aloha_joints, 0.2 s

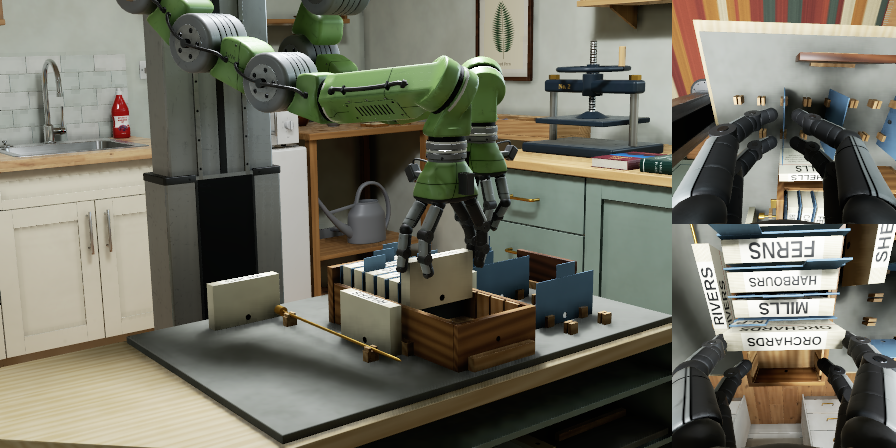R joints -19 50 6 39 141 117 70, 642 -3 142, -1 0 -100, 0 100 0, 121, tips 18 -68 147, 18 69 146, -18 49 150, -18 -49 150. L joints 8 -32 84 50 135 128 -54, 448 252 137, -1 0 -100, 100 0 -1, 14, tips 18 15 147, 18 -15 147, -18 -16 147, -18 15 147. Torso joints 793. Base. Camera 1612 -866 446, -81 56 -19, 57 82 -3
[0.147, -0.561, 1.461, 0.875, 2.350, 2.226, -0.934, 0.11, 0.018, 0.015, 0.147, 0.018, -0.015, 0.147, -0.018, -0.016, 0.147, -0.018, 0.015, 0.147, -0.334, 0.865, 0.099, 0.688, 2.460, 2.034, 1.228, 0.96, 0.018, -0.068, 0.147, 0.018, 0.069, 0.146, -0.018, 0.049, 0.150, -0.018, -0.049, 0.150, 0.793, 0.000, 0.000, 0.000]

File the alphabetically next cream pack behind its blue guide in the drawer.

[0.150, -0.560, 1.456, 0.875, 2.353, 2.220, -0.935, 0.11, 0.018, 0.015, 0.147, 0.018, -0.015, 0.147, -0.018, -0.015, 0.147, -0.018, 0.015, 0.146, -0.335, 0.869, 0.086, 0.682, 2.470, 2.015, 1.239, 0.84, 0.018, -0.057, 0.149, 0.018, 0.051, 0.150, -0.018, 0.049, 0.150, -0.018, -0.049, 0.150, 0.793, 0.000, 0.000, 0.000]
